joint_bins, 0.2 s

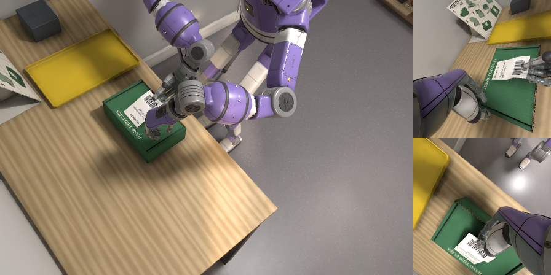R joints 114 -1 -108 99 49 -85 -78, 511 91 110, 95 3 -31, -30 -12 -95, 0, tips 16 43 123, 20 52 125, 7 51 125, -13 47 121. L joints 81 41 -37 89 65 -86 -10, 574 222 144, -14 11 -98, -76 62 18, 16, tips 15 -31 125, 21 -62 125, 4 -62 125, -12 -63 122. Torso joints 405. Base. Camera 954 707 1201, -39 -32 -87, -78 61 13

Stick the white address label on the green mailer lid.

128 129 128 128 128 128 128 0 128 128 128 128 128 128 128 128 128 128 128 128 131 116 122 129 119 127 139 42 128 128 128 128 128 128 128 128 128 128 128 128 128 128 128 128
